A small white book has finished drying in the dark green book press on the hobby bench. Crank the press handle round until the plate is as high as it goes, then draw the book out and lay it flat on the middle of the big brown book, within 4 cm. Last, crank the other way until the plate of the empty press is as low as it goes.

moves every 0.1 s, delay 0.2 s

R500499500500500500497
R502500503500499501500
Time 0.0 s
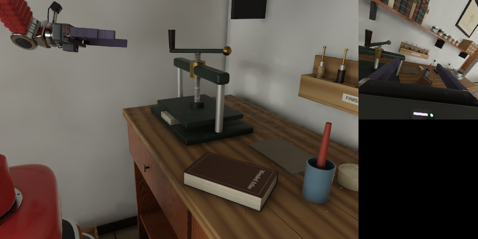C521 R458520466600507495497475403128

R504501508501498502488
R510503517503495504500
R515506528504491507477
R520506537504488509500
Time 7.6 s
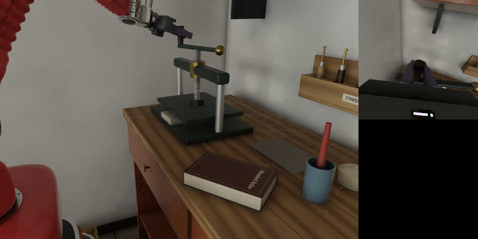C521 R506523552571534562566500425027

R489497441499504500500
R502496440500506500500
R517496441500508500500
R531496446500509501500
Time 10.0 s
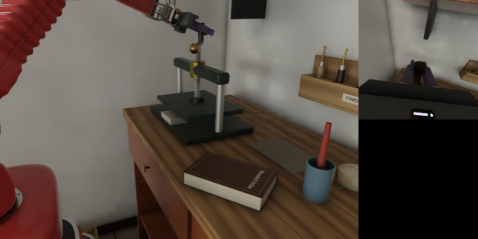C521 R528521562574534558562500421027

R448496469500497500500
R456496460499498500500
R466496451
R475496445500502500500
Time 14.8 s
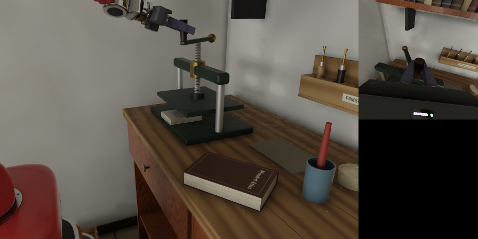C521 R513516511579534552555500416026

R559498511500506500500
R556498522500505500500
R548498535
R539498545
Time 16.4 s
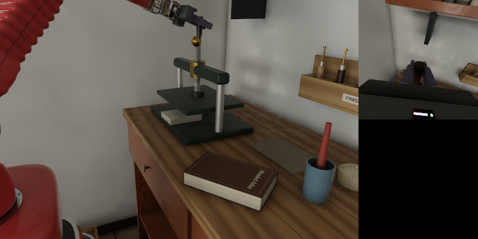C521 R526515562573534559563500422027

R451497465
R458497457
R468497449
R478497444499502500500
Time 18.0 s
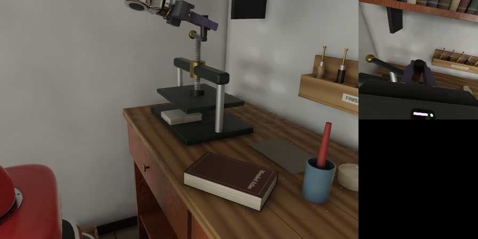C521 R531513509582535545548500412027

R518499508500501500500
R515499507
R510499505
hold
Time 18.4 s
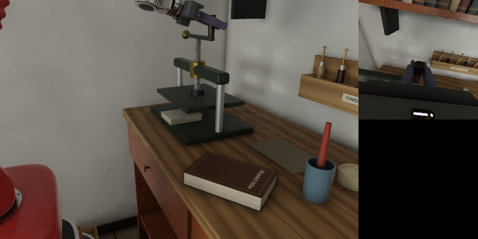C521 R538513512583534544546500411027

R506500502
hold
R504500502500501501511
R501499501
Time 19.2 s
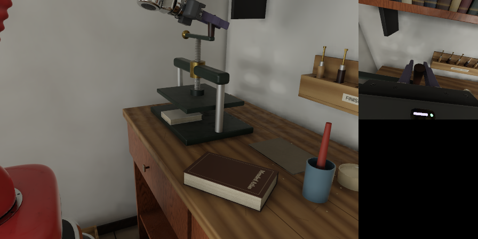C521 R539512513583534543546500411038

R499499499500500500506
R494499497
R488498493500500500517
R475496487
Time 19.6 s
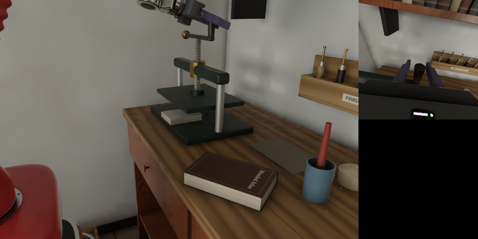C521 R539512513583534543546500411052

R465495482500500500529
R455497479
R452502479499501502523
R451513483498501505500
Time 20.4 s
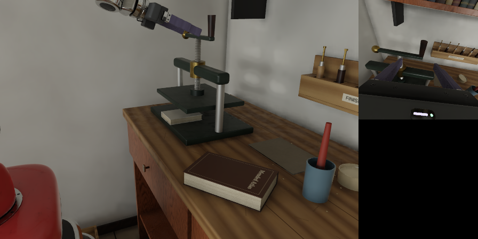C521 R508518500581540542546500411108

R459544500495501511506
R461544500495501511500
R462545500495501511505
R465547502495501511500
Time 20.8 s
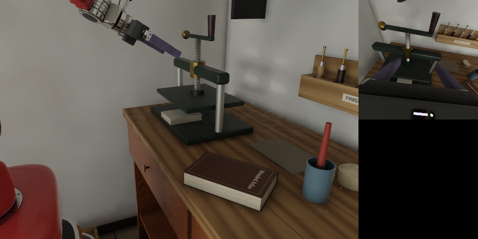C521 R491536500575554537544500410119

R469550504495501511500
R474552506495500511500
R480552508495500511504
R486554511495500510500
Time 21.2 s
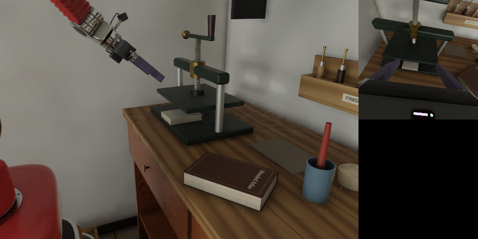C521 R478556501567567532543500410124

R491554513496501509500
R495550514496501508500
R499544513497500507500
R501532510498500505500
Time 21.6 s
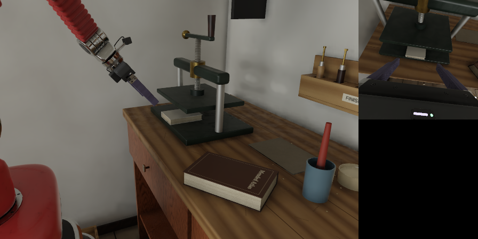C521 R472579505558577526542500409128

R500519506499500504500
R499507503
R500502501
R500499500
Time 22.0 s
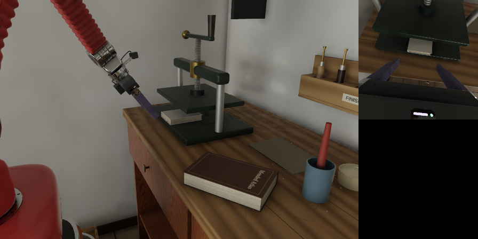C521 R472591509552582523541500409128

hold
R501498500
R505501502
R510504504
R519509508
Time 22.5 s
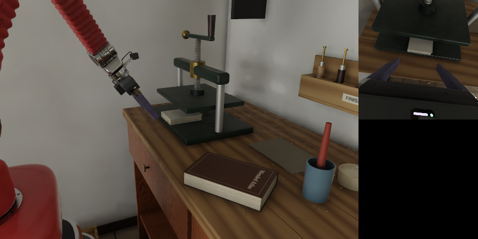C521 R473591509552582524542500409128

R527513511
R532513513
R531510513
R528506512
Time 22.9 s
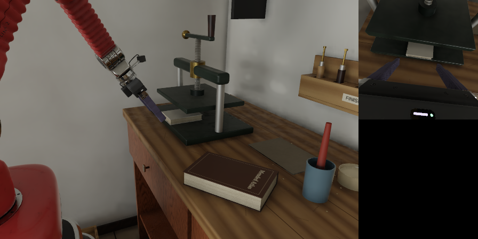C521 R480595512552582523542500409128

R524504511
R519501508
R514500506
R507499503
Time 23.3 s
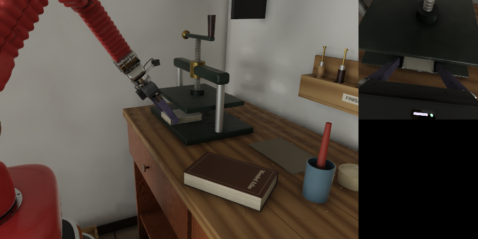C521 R491599517552582523542500409128

R503499501
hold
R500499500500500500462
hold
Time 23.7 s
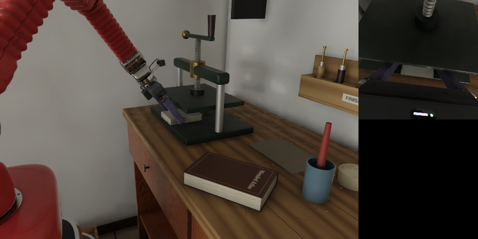C521 R495599519552582524542500409128

hold
hold
hold
hold
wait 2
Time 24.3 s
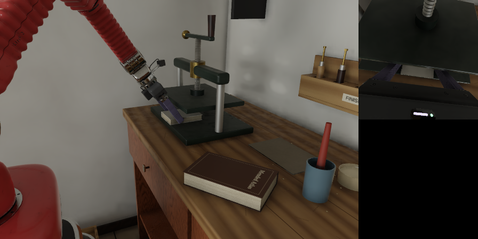C521 R495599519552582524542500409110

hold
hold
R494496497
R487494494
R475492490
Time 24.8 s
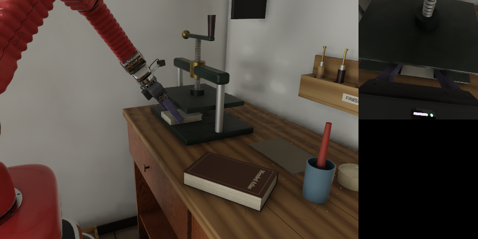C521 R495599519552582523542500409104

R465491485
R455488481
R453485479
R455481481
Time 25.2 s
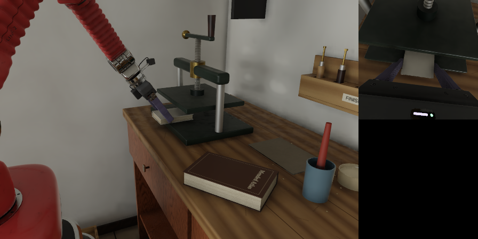C521 R484597514552582524542500409104

R462479483
R473482488
R483488493
R492494497
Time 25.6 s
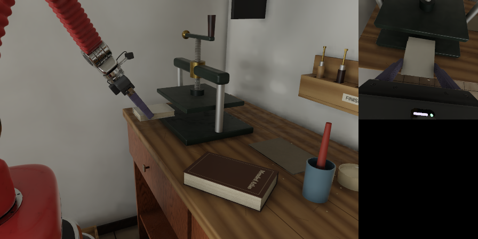C521 R467590506552582524542500409104

R497496499
hold
R500498500
R500498499
R501498494501502499500
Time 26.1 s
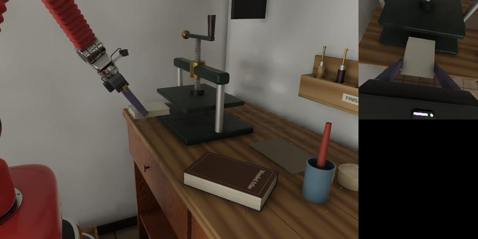C521 R464588505552582523542500409104

R503497487501503499500
R507496474500506499500
R510495461500509500500
R513496452500512500500
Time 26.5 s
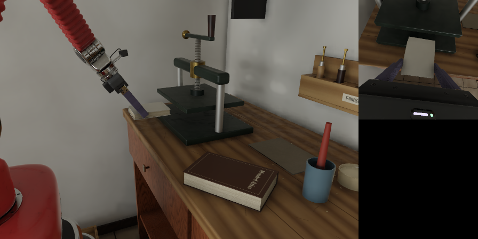C521 R465588501553582523539500408104

R516496447499513500500
R518496446499514499500
R520496446500515499500
R522496447500515499500
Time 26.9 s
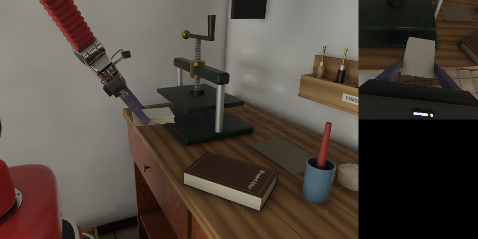C521 R471587481555582513523500403104

R525497447499515500500
R527497449499515500500
R530498451499515499500
R533498454499515499500
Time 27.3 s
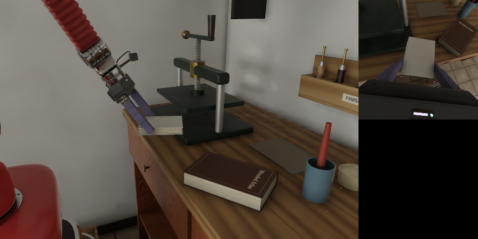C521 R481586460557582502502500400104

R536499457499515499500
R540500460500514499500
R543501463500514499500
R545501466500514499500
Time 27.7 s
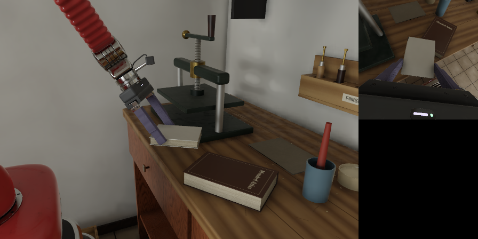C521 R495586442556582489481500402104

R547501469499514499500
R547501470499514499500
R546502471499513499500
R542505473500512499500
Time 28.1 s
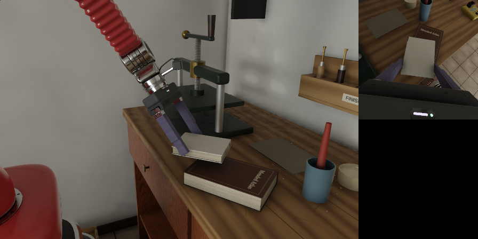C521 R513588428553582479462500407104

R535509478500510499500
R522513487500506499500
R509514496
R501512500
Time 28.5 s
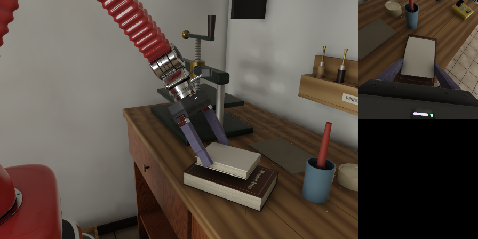C521 R529591418548582471448500415104

R499508501
R500503500
R500501500
hold
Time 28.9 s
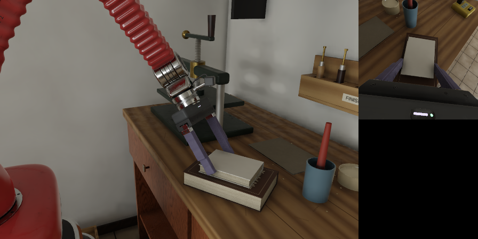C521 R530595418549582470447500415104

hold
R500498500
hold
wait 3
R500499500500500500524
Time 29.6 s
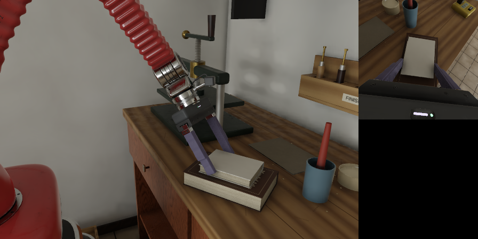C521 R530595417549582470447500415104

hold
hold
hold
hold
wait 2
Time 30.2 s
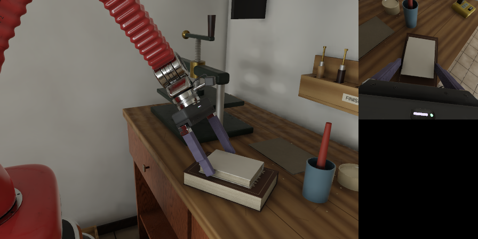C521 R530595418549582470447500415122

hold
R499498500
R499494500
R499487500
R500473502
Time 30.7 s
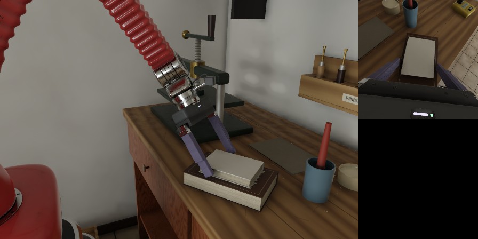C521 R530595418549582470447500415128

R499461505500499499493
R496453513500496497500
R494452521499492495483
R491455531499489493500
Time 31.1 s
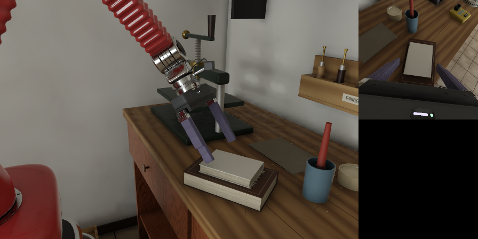C521 R530584419550582471448501414128

R489459537499487492482
R488461541500486491500
R488462542500486491490
R487463542500486491500
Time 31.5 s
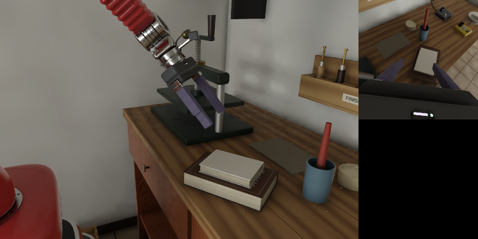C521 R526566432562576479463504407101

R487463542499485491493
R487462542500485491500
R487462542500485491495
R486462542500485490500
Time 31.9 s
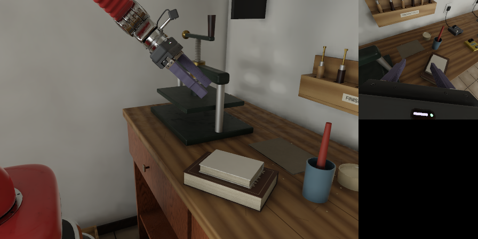C521 R520551449574567493484507402086

R486462543500485490496
R486462543500485490500
R486462543500484490497
R487461544500484490500
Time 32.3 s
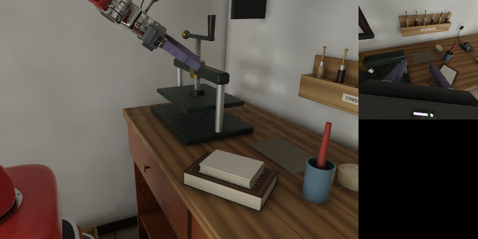C521 R514535467582556509506508400077

R489461544500484490500
R495463545500484490500
R503465544500484491497
R514472540500486492500
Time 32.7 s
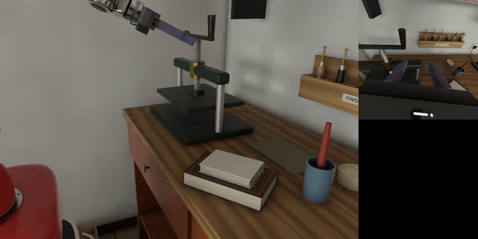C521 R509520485585544527528505404074

R521479531500489493500
R521487520500493495500
R515493511
R508496504
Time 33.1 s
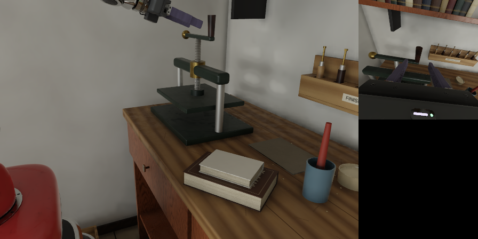C521 R515510500584536542545500411071

hold
R500498499
hold
hold
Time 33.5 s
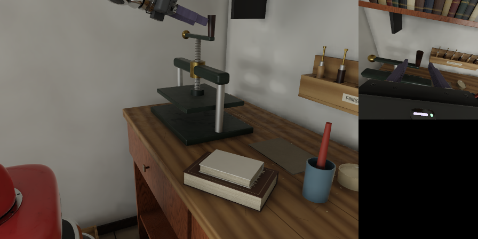C521 R518509501583535543546500411071

R500499500500499500497
R505501503
R511503506
R521507511500501500487
